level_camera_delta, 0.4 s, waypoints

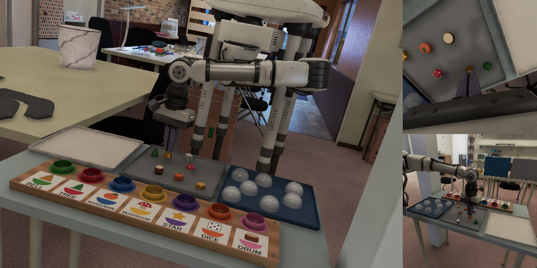R -32 358 902, 0 100 0, -89 0 46, 5. Base. Camera 411, 6 32 95, 98 -17 0

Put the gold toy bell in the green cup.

R434470451500500500501 B500500500
